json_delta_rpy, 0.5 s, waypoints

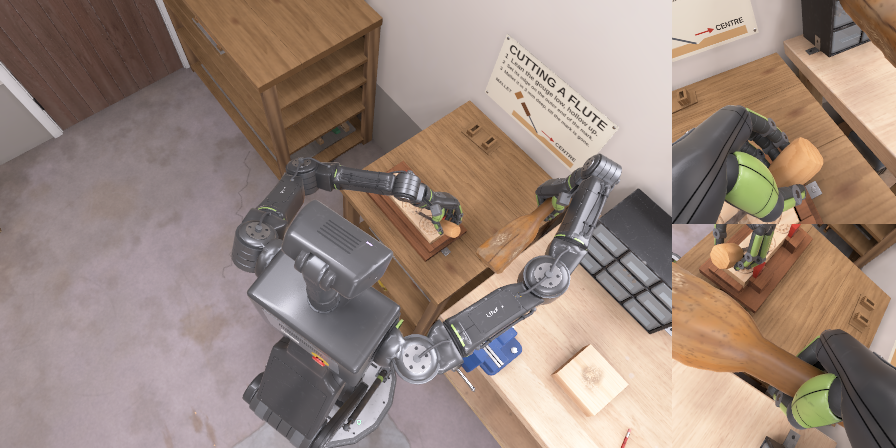R 595 -312 1098, -19 -36 -91, 22 89 -40, 0, tips 15 46 121, 22 48 125, 5 42 121, -12 47 122, -27 47 108. L 472 -101 986, -20 -39 -90, -91 41 3, 32, tips 16 -22 124, 22 -70 125, 4 -68 125, -12 -63 121, -27 -66 109. Base. Camera -173 -203 2278, 33 26 -91, 59 -81 -2

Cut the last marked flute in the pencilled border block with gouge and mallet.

{"right": {"position": {"x": -2.3, "y": 1.0, "z": 1.7}, "rotation": {"roll": 0.4, "pitch": 1.2, "yaw": 0.0}, "thumb": {"thumb_x": 7.0, "thumb_y": 34.9, "thumb_z": -21.3}, "index": {"index_x": -5.0, "index_y": -35.3, "index_z": -24.7}, "middle": {"middle_x": 0.2, "middle_y": -5.2, "middle_z": -4.6}, "ring": {"ring_x": 0.0, "ring_y": 0.1, "ring_z": -0.6}, "little": {"little_x": 0.7, "little_y": -0.8, "little_z": 0.0}}, "left": {"position": {"x": 0.4, "y": 0.1, "z": -2.1}, "rotation": {"roll": 0.0, "pitch": -0.1, "yaw": 0.0}, "grip": 0.18, "thumb": {"thumb_x": 3.0, "thumb_y": -38.0, "thumb_z": -15.0}, "index": {"index_x": -1.2, "index_y": 21.2, "index_z": -6.8}, "middle": {"middle_x": 0.0, "middle_y": 9.5, "middle_z": -3.3}, "ring": {"ring_x": 0.4, "ring_y": 3.7, "ring_z": -1.1}, "little": {"little_x": -0.1, "little_y": -0.3, "little_z": 0.0}}}
